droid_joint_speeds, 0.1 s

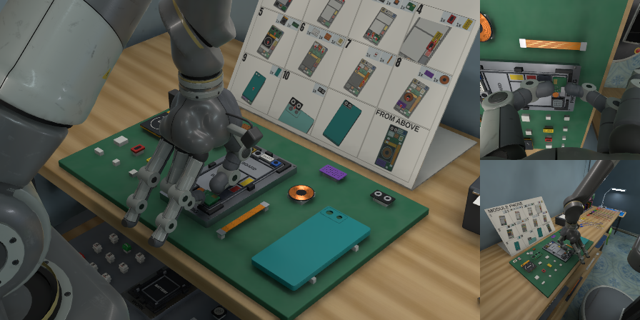R joints 12 36 45 124 -55 43 -132, 448 197 36, 0 0 -100, -100 -9 0, 15, tips 0 -21 158, 30 119 162, 0 18 160, -30 118 163. Torso joints 777. Base. Camera -72 -533 692, 52 65 -55, 77 -63 -2

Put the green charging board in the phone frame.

[-0.01, 0.00, -0.01, 0.02, -0.01, -0.03, 0.03, 0.92, 0.000, 0.000, 0.000, 0.000, 0.000, 0.000, 0.000, 0.000, 0.000, 0.000, 0.000, 0.000, 0.000, 0.000, 0.000, 0.00]
